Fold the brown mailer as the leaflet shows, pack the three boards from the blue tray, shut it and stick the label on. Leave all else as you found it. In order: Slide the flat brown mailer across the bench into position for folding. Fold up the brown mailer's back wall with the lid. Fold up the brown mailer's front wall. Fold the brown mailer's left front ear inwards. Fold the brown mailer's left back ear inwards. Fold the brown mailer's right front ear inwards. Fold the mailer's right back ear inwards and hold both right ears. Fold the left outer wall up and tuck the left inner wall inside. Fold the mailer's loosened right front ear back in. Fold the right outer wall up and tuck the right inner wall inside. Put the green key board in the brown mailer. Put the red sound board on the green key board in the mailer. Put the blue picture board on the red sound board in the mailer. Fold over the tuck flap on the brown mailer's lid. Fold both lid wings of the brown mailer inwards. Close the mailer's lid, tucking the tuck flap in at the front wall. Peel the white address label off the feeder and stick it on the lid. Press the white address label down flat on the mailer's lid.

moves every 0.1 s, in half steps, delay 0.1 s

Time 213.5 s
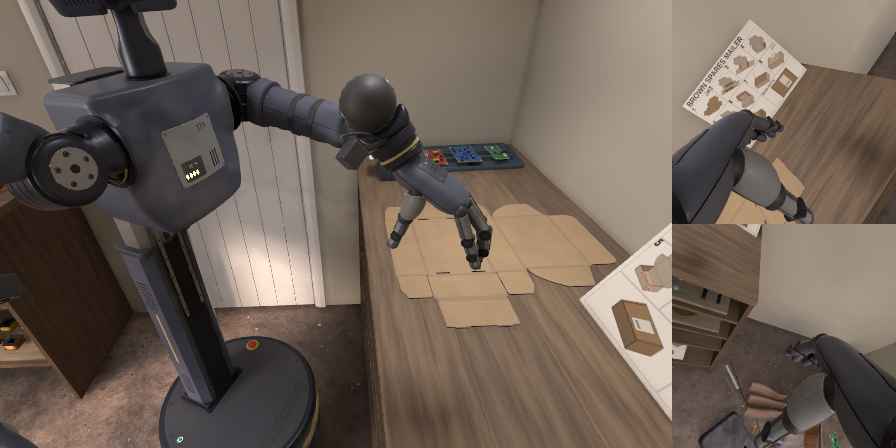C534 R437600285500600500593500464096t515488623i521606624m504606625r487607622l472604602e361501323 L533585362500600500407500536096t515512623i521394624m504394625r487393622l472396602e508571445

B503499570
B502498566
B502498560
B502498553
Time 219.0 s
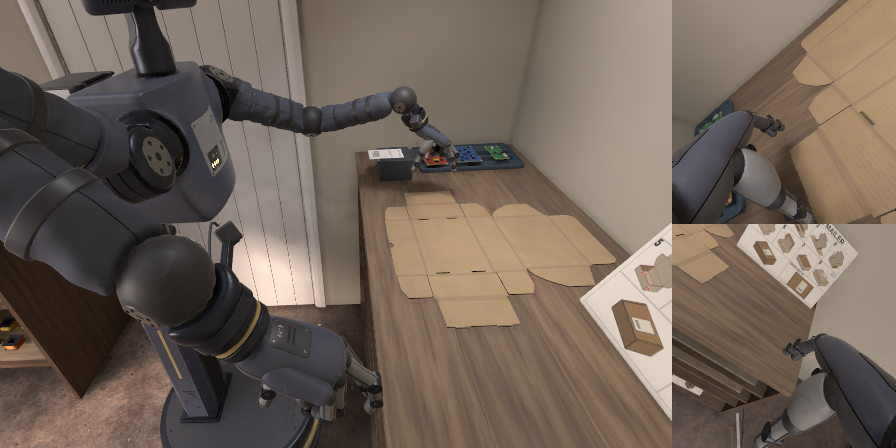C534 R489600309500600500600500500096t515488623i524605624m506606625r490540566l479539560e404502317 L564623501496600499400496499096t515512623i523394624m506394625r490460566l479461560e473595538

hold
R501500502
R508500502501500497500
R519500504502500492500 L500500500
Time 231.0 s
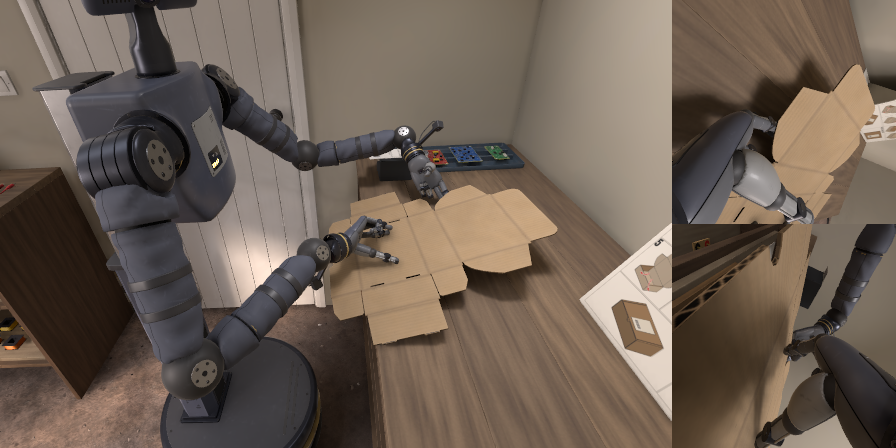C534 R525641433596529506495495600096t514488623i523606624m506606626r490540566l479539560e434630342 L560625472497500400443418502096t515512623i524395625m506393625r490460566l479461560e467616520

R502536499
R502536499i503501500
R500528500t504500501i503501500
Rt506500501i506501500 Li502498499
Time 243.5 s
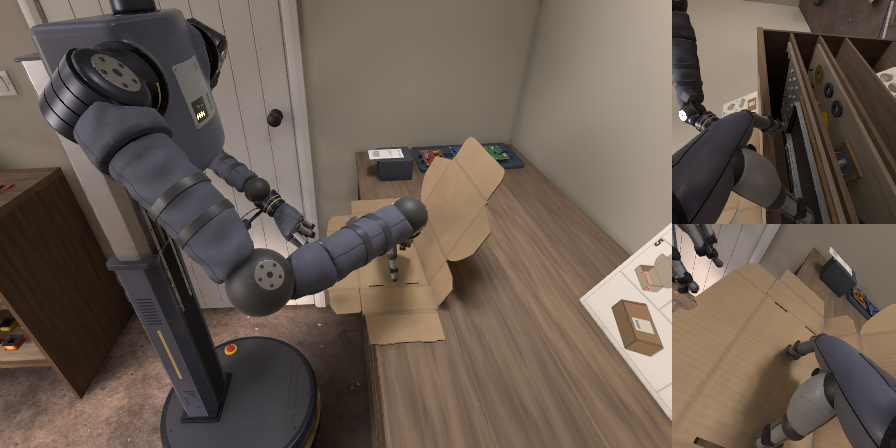C534 R524644423501600503499497600096t515487623i523605625m506608625r490540566l479539560e469589346 L475657453575567504482515597096t515512623i524394624m506394625r490460566l479461560e381599524

Rm498494502
hold
Rt495515503 L506502501
hold
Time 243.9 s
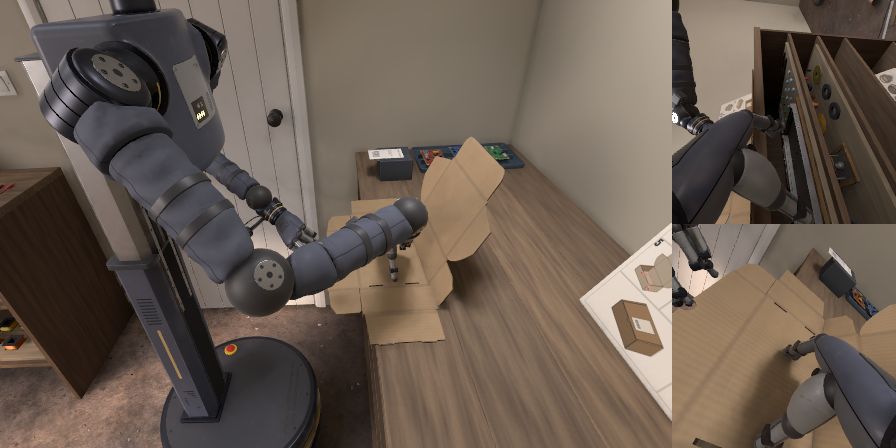C534 R524644423501600504500496600096t515486622i523605625m506607625r490540566l479539560e469589346 L475659452575566503482515597096t515512623i524394624m506394625r490460566l479461560e382599522

Rm497494502
hold
Rt495516504
hold
L508502502
Rm498493502 L523500502
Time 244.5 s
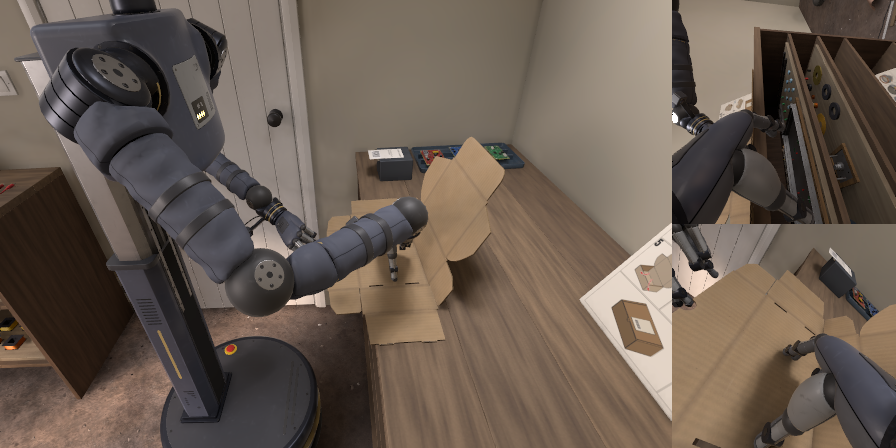C534 R524644423501600504499496600096t515487623i523605625m506607625r490540566l479539560e469589346 L475659452575567503482515597096t515512623i524394624m506394625r490460566l479461560e382600522

L537498503
L535488504
L525474503
Rt496516504 L515460502503498501500
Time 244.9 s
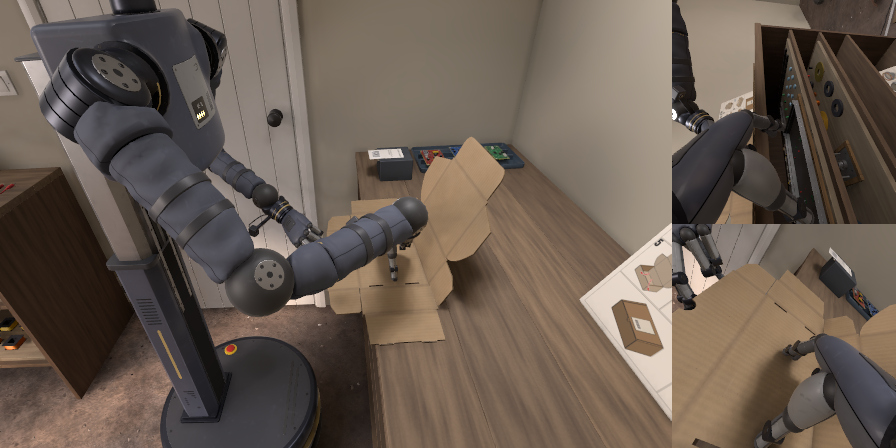C534 R524644423501600504499496600096t515487623i523605625m506607625r490540566l479539560e469589346 L481656452574567504482515597096t515512623i524394624m506394625r490460566l479461560e387601524

Rm498493503 L510454501e487496494
L513450499501498502500e491498494
Rm497492503 L519450500500496504500m498499500e504502500
Rt496515503 L527450502502496511500m497497500e523508502
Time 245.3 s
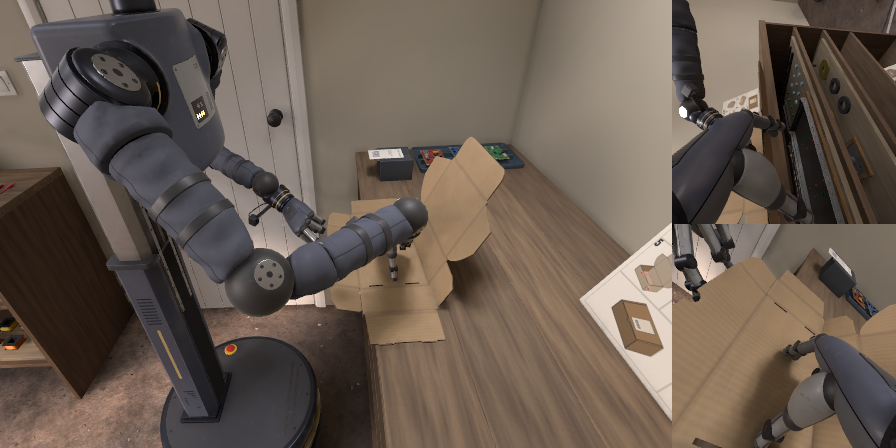C534 R524644423501600504499496600096t515488623i523605625m506608625r490540566l479539560e469589346 L482646452574567506480513597096t515512623i524394624m508396625r490460566l479461560e386601524

Rt496514503 L533452500501496516500e540514503
L540456500499496522500m496496500e558520501
Rm499491502 L545460500501496528500
Rm499490502 L550466501500496531500m496496499
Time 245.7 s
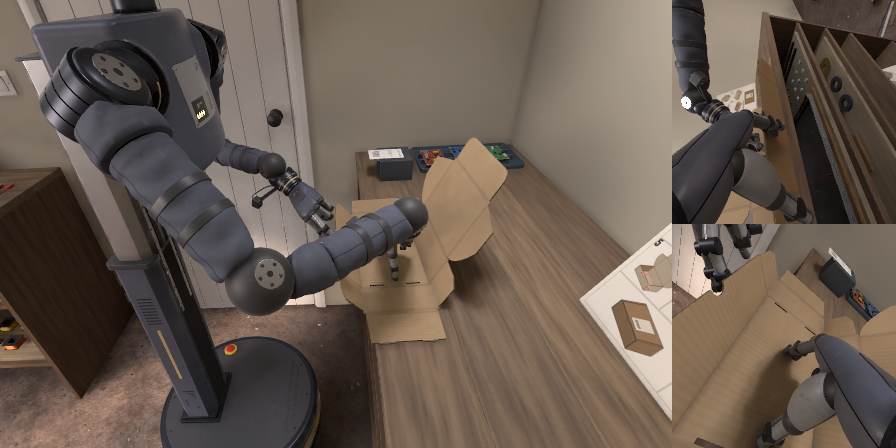C534 R524644423501600504499496600096t514488623i523605625m505608625r490540566l479539560e469589346 L487638453566575509477509597096t515512623i524394624m508395626r490460566l479461560e393603524

L557472500499496529500m496496499
Rt498514503 L562482501502496525500m495496499
Rt498514503m500490502 L563494503503496524500m495496499
L562506501504494521500m495496499
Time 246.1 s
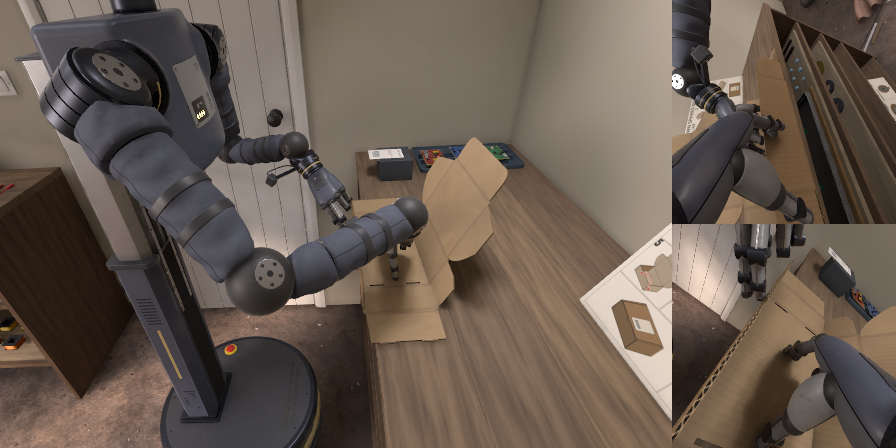C534 R524644423501600504500496600096t514488623i523605625m505607625r490540566l479539560e469589346 L498632453547587512474500597096t515512623i524394624m507394625r490460566l479461560e418609521

L559514503502494518500
Rt498514503 L549520502502496511500
Rt499514503m500489502 L538524504
L524520504m498499500
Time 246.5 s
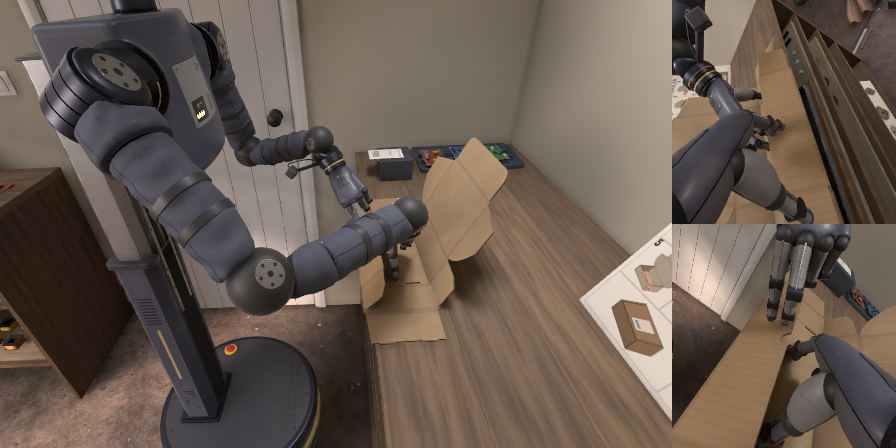C534 R524644423501600503500497600096t514487623i523605625m506607625r490540566l479539560e469589346 L507634453538591515473496596096t515512623i524394624m505392624r490460566l479461560e427609518

L518516505502496503500m498498501
Rm501489502 L517516504502496503500
hold
Rt500515504m501489502 L513516506m497498501
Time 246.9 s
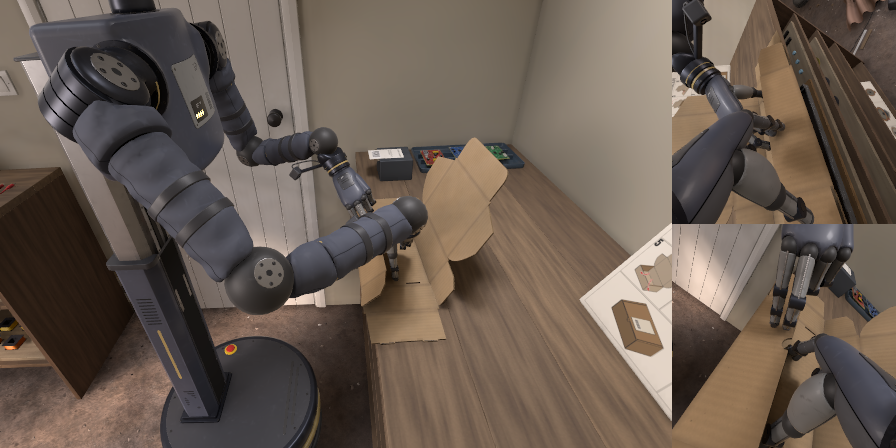C534 R524644423501600503500497600096t514487623i523605625m505607625r490540566l479539560e469589346 L508634452538592513473497596096t515512623i524394624m506394625r490460566l479461560e428609518

hold
Rt500514503m501488502
Rt500514503
hold
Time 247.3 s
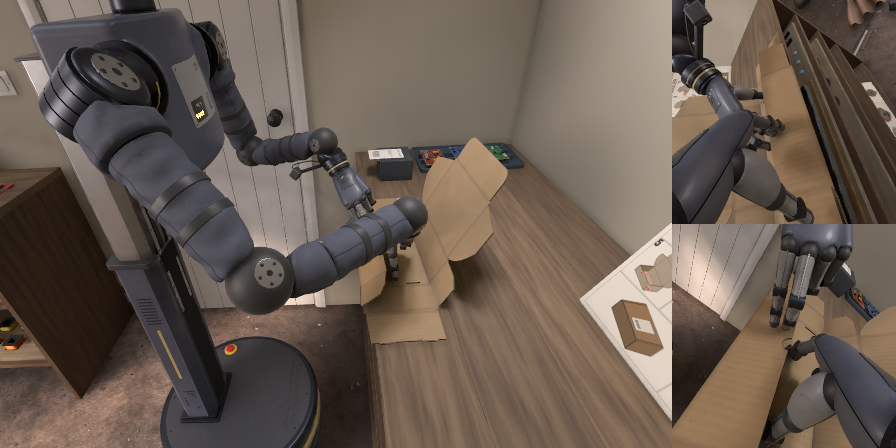C534 R524644423501600503500497600096t514487623i523605625m506607625r490540566l479539560e469589346 L508634452538592513473498596096t515512623i524394624m506394625r490460566l479461560e428609518

Rm501488502
Rt500514503
Rt500513503 L510514505m497497501
Rt500512503m502488503 L490504504503496498500e476504496
L466492502502498492500e451502505
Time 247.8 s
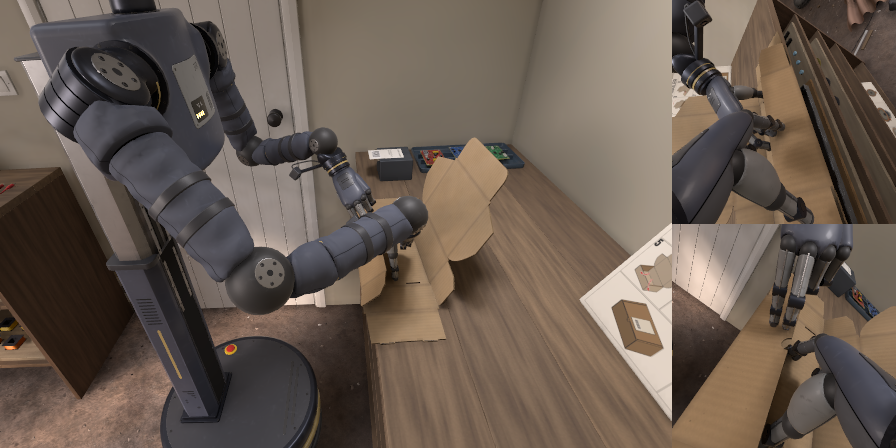C534 R524644423501600503500497600096t515487623i523605625m507607625r490540566l479539560e469589346 L506633453539591513473498596096t515512623i524394624m505392626r490460566l479461560e425609518

Rm501488503 L449494501500498486500e429498514
L442502501497500481500m499500500e416492520
L448512500497502481500m500501500
Rm500488502 L458518501498502482500m501502500
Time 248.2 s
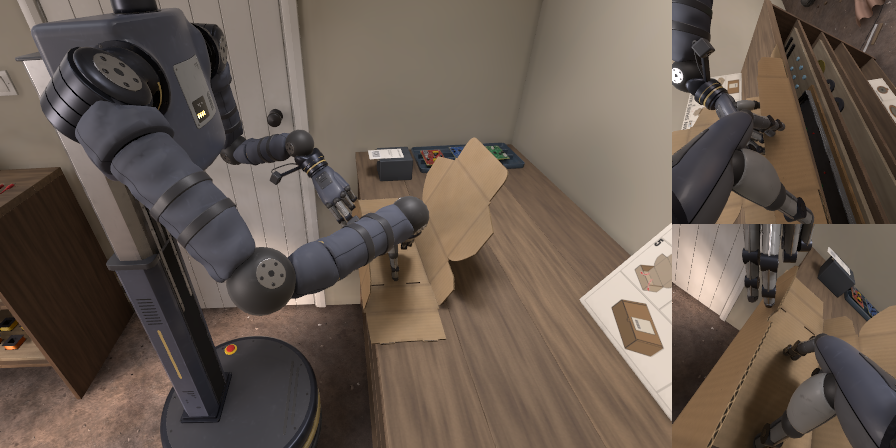C534 R524644423501600504500496600096t516487623i523605625m507607625r490540566l479539560e469589346 L496632453550586511474503596096t515512623i524394624m503391626r490460566l479461560e413608521

Rm500488502 L464522499498502482500m501502500
Rt498512503 L469522503498502482500m502502500
L479520534500504486500
L492518574504508488500m502501500
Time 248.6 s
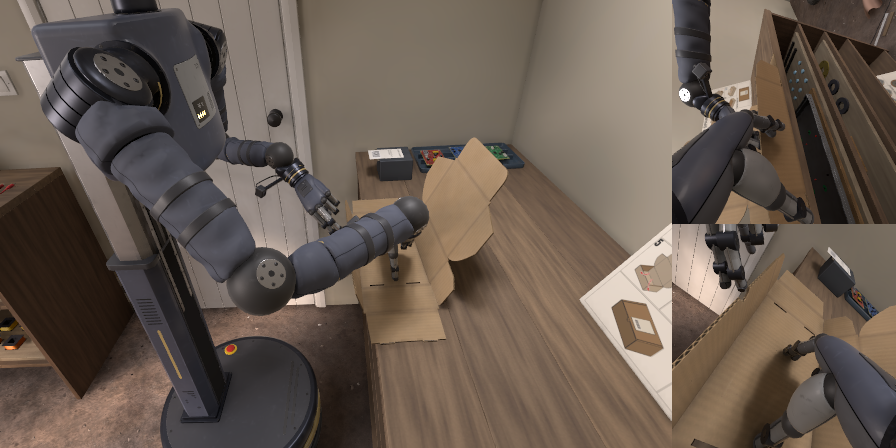C534 R524644423501600504500496600096t515487623i523605625m507606625r490540566l479539560e469589346 L488636455562578509477507597096t515512623i524394624m505393626r490460566l479461560e396602528

L500518594504512488500
L503518598502512489500
Rt498512503m499488503 L501518596502510489500
Rt498512503 L501518592504510488500
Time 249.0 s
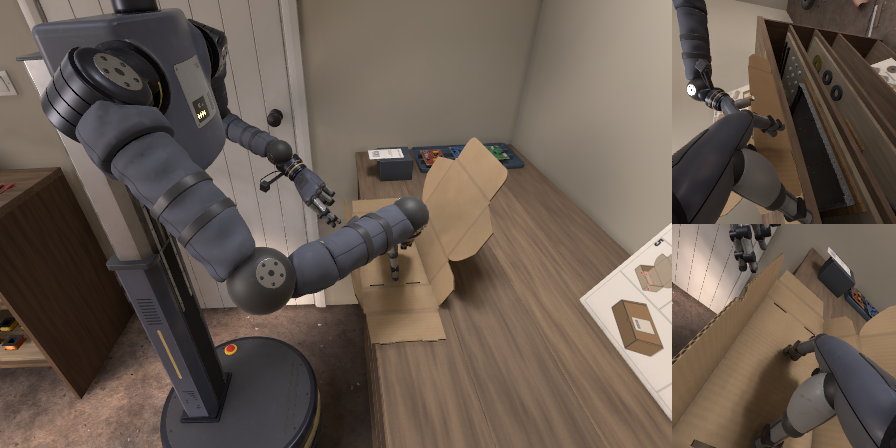C534 R524644424501600504500496600096t515486622i523605625m507606625r490540566l479539560e469589346 L487639476570571505486507599096t515512623i524394624m506394626r490460566l479461560e397584550

L507524578505508490500
L511530562503506493500
Rm500488502 L511522536502504496500
Rt498511503
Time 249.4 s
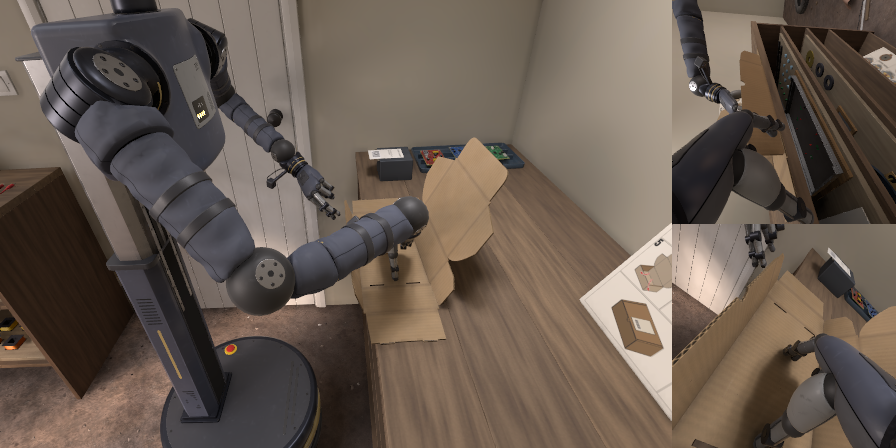C534 R524644424501600504500496600096t515486623i523605625m506606626r490540566l479539560e469589346 L488643489574567503491506599096t515512623i524394624m507394626r490460566l479461560e400574558

L506502501
hold
L506502498
Rm499489502 L519502500
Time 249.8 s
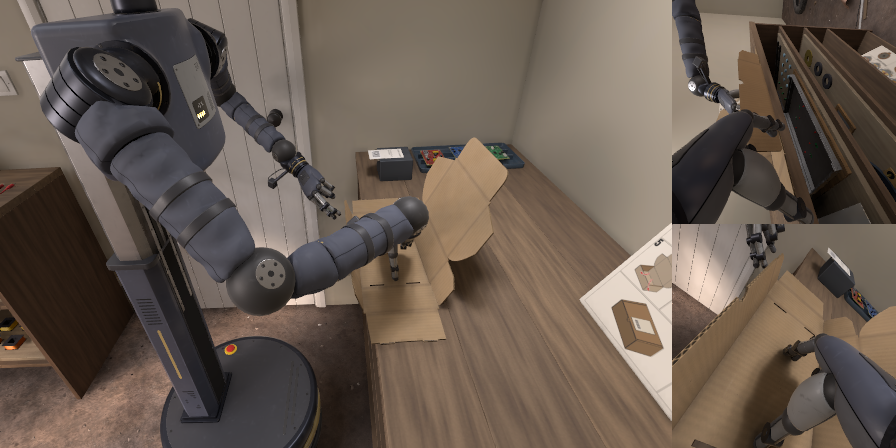C534 R524644424501600504500496600096t515486623i523605625m506606625r490540566l479539560e469589346 L488643490575567503491505599096t515512623i524394624m507394626r490460566l479461560e400573559

L534502502499500503500
L543498501500500507500
Rm500489502 L544496498498500511500
Rt498512503 L546492497496500517500
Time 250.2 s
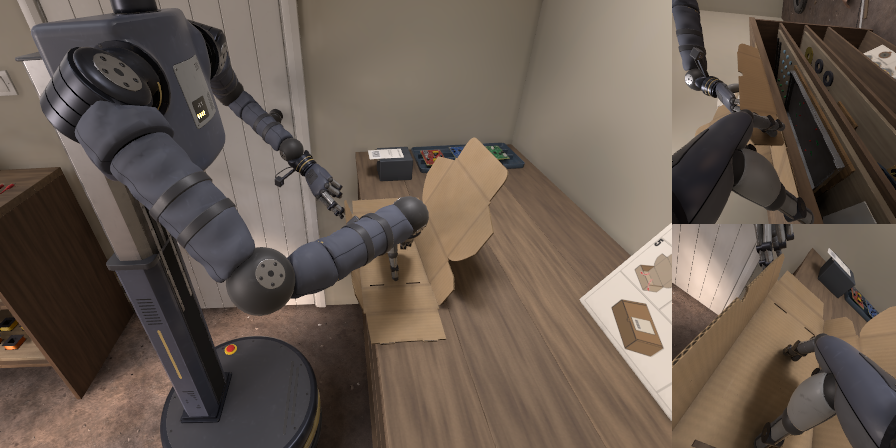C534 R524644424501600504500496600096t515486622i523605625m506606625r490540566l479539560e469589346 L495643489572570503491506599096t515512623i524394624m507394626r490460566l479461560e410573561

L546488495496498524500
L549484488495494534500e578482508
L549482481493488545500e579492498
Rm500490502 L551478472488484552500m498499499e579506486
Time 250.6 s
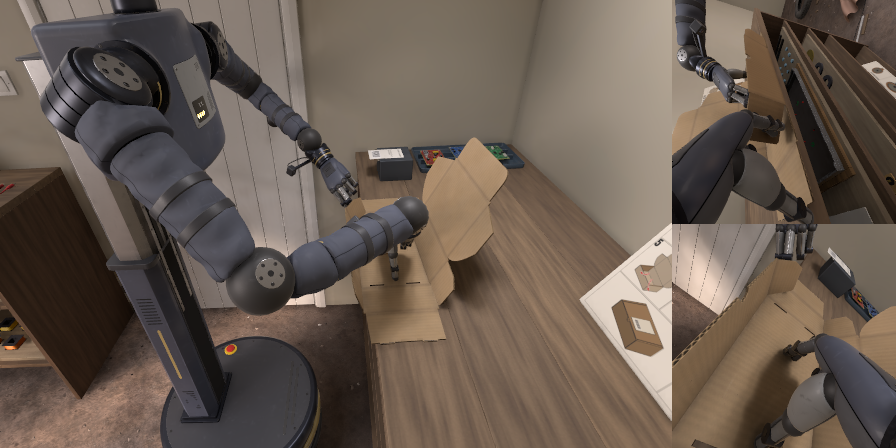C534 R524644424501600504500496600096t515486623i523605625m506606625r490540566l479539560e469589346 L503640488557582503486506599096t515512623i524394624m507394626r490460566l479461560e423569563

L551474465487478558500e575522472
L537478450490478559500e570536461
L520486442492478555500e565538457
L501492442495484541500m500498500
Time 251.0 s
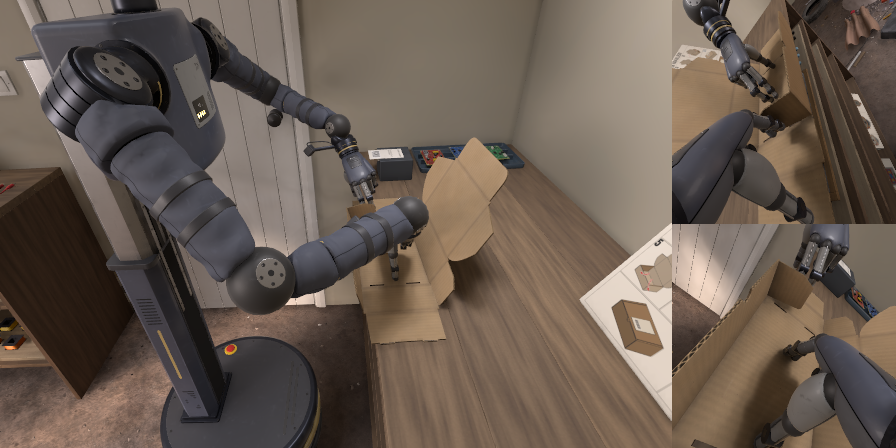C534 R524644424501600504500496600096t515486623i523605625m506606625r490540566l479539560e469589346 L509636479518598501469505595096t515512623i524394624m506394625r490460566l479461560e439574557

L488498444497490525500m500499500
L479504452499496513500m501500500
L475510461i500498499
L472514470499500503500
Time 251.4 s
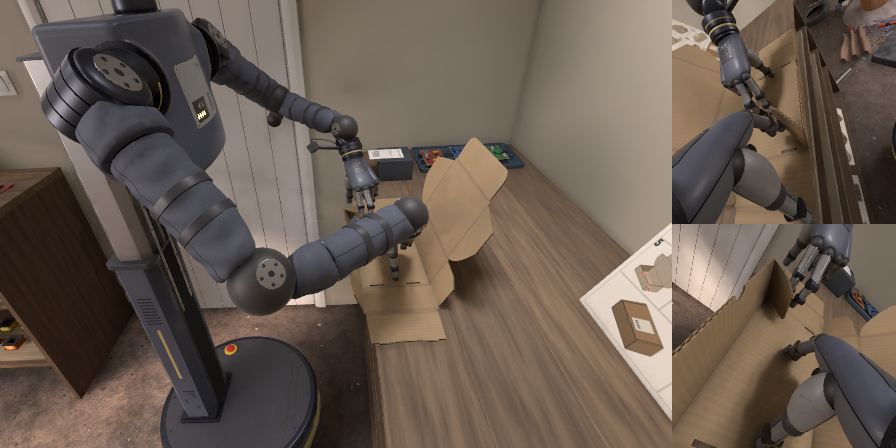C534 R524644424501600504500496600096t515487623i523605625m506606625r490540566l479539560e469589346 L505636468501600500462500593096t515512623i524396625m506393625r490460566l479461560e447579550

L473514477i500498499
L484510486i501498499
Rt498511503
Li501499500
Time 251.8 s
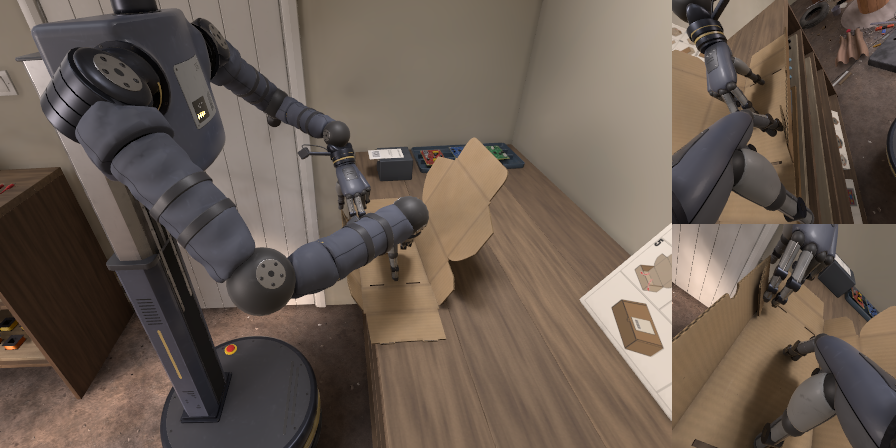C534 R524644424501600504500496600096t515487623i523605625m506606625r490540566l479539560e469589346 L500638464500600500462500593096t515512623i523394624m506393625r490460566l479461560e445582549

hold
hold
Rm499490503
Rt498512503
hold
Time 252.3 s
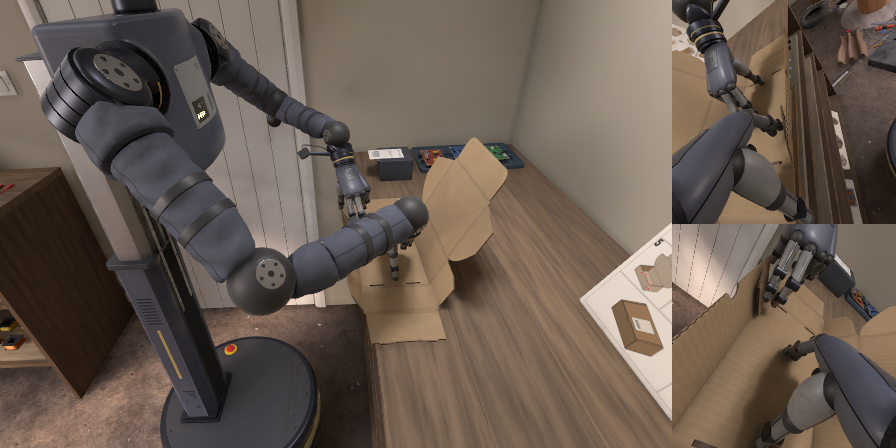C534 R524644424501600504500496600096t515487623i523605625m506606625r490540566l479539560e469589346 L500638464500600500462500593096t515512623i524394624m506393625r490460566l479461560e445582549

Li501501500
L507502500
L523496514i501502500
L541488528i500503501
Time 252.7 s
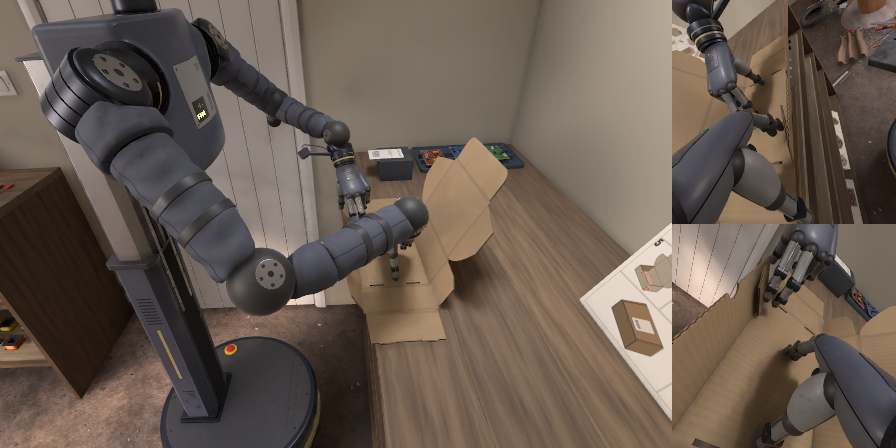C534 R524644423501600504500496600096t515487623i523605625m506607625r490540566l479539560e469589346 L500637464500600500462500593096t515512623i524394624m506393625r490460566l479461560e445582549

L546490542501500497500i500505502
Rm500489502 L538496549501500494500i500501501
L523498552i500498500
L510496550501500497500i500497499
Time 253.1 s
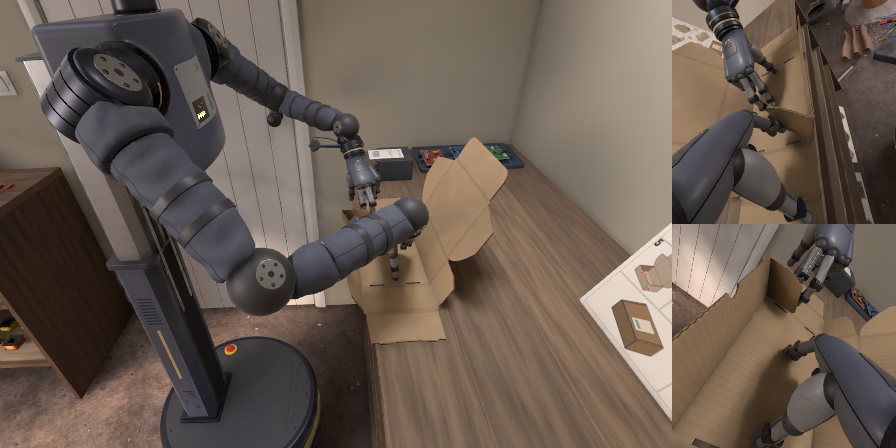C534 R524644423501600504500496600096t515487623i523605625m506607625r490540566l479539560e469589346 L508635475503600500462501593096t515512623i524396625m506393625r490460566l479461560e445577553

L499496548
L494496544498498501500i500498499
L511500540495476503500
L529508538492450505500
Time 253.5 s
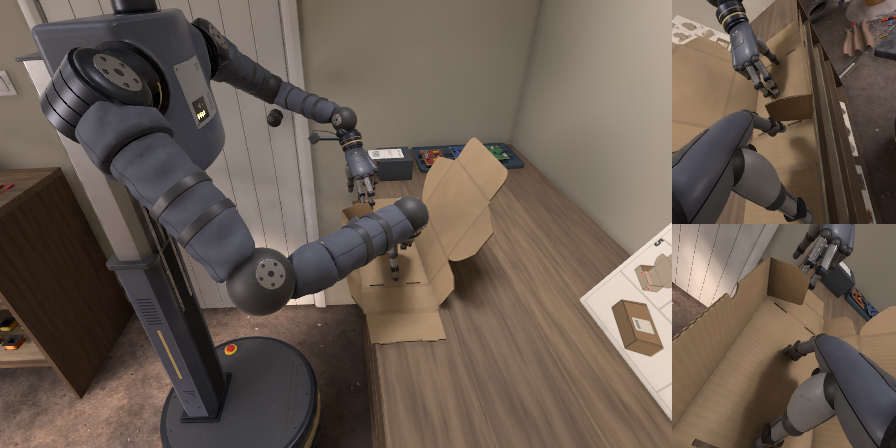C534 R524644424501600504500496600096t515487623i523605625m506606625r490540566l479539560e469589346 L508634484503600499456502590096t515512623i524398625m506393625r490460566l479461560e440572558

L539512535488438507500
L541512531485438510500
L548512527483440511500
L552512519481440512500
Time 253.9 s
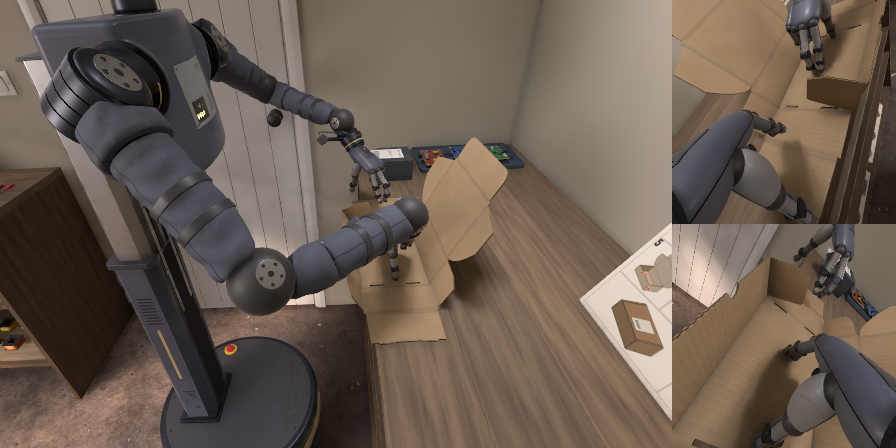C534 R524644424501600504500496600096t515487623i523605625m506606625r490540566l479539560e469589346 L516636491499599488420506560096t515512623i524398626m506393625r490460566l479461560e436573558

L557512511478440514500
L559512508474442514500
L563512505472442513500
L563512503475444513500
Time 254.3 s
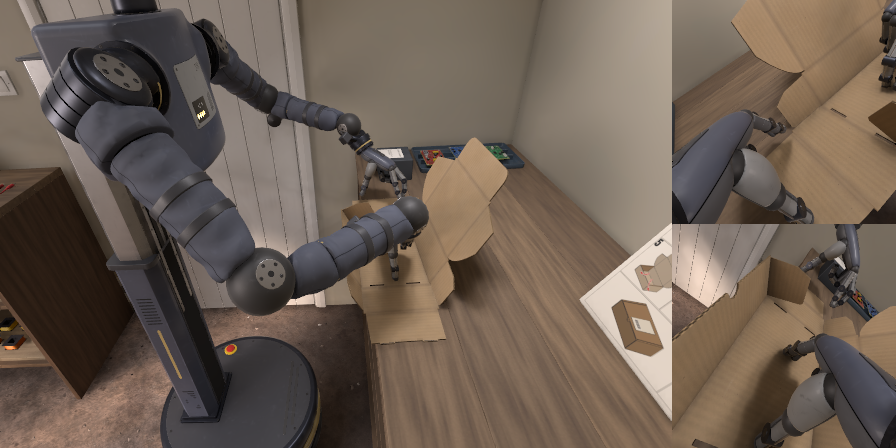C534 R524644424501600504500496600096t515487623i523605625m506606625r490540566l479539560e469589346 L528637492498595468402504518096t515512623i524398626m506393625r490460566l479461560e437582552

L569516490483460511500
L573518480490476506500
Rt499511503 L550514482
L521506492500496500500
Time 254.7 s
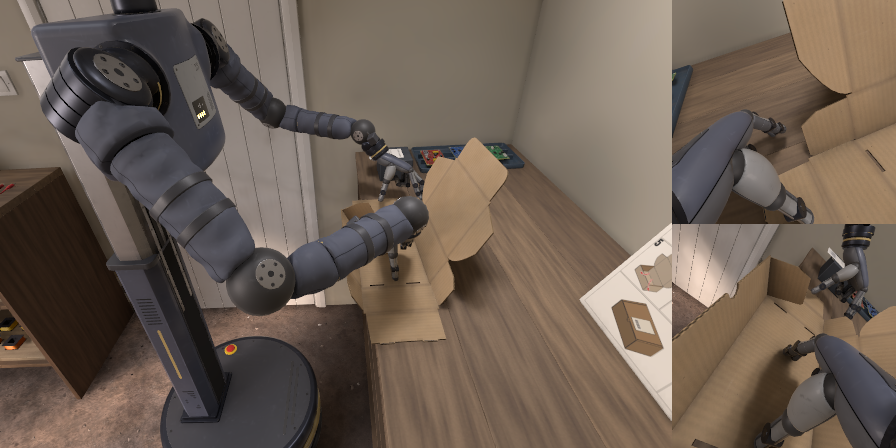C534 R524644424501600504500496600096t515487623i523605625m507606625r490540566l479539560e469589346 L541640489501591459400499497096t515512623i524398626m506393625r490460566l479461560e444589543

hold
L503504501500500500500
hold
hold
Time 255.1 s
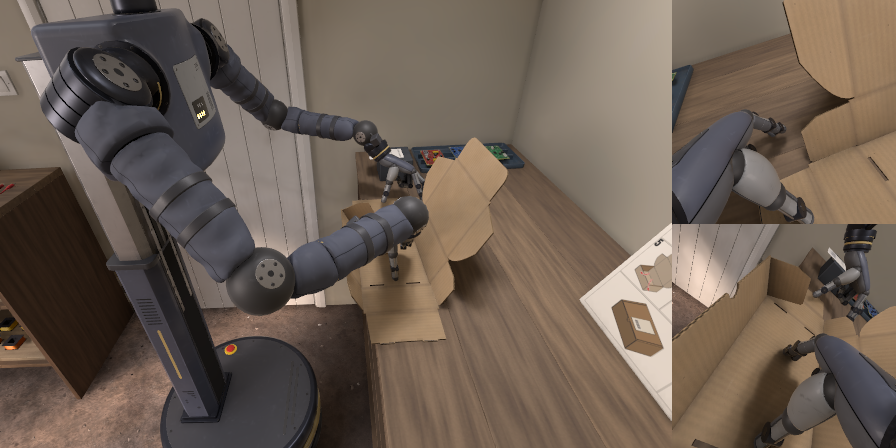C534 R524644424501600504500496600096t515487623i523605625m506606625r490540566l479539560e469589346 L541640489501591459400500496096t515512623i524398626m506393625r490460566l479461560e444589543

L504502500
Rt498512503
hold
L503504501
hold
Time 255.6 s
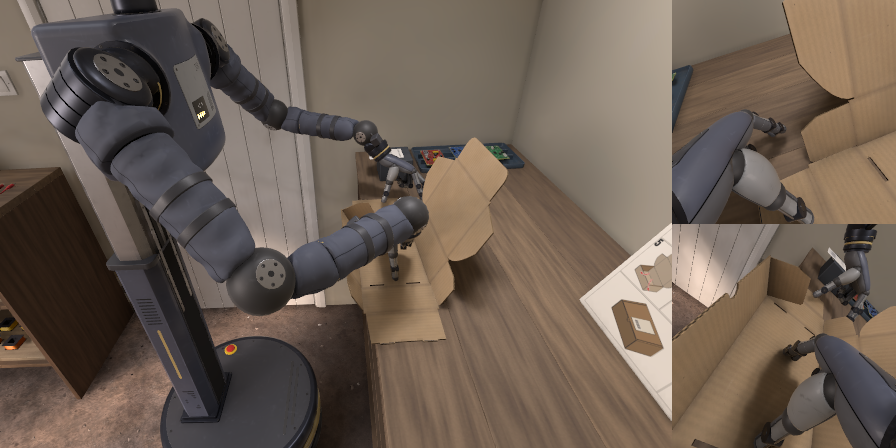C534 R524644424501600504500496600096t515487623i523605625m506606625r490540566l479539560e469589346 L541640489501591459400500496096t515512623i524398626m506393625r490460566l479461560e444589543

hold
Rm499490502
hold
L502504489
L498506466
